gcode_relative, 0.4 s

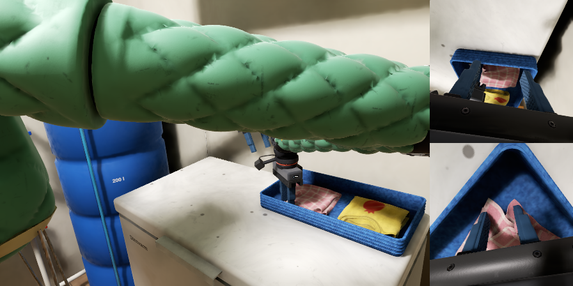R 781 -190 20, 0 0 -100, 53 85 -1, 36. L 871 -28 146, -8 -42 -91, 99 -17 -1, 60. Base. Camera 54 -635 504, 66 68 -31, 69 -72 -10

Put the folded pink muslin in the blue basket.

T1 G91 G1 X0.4 Y0.5 Z-4.2
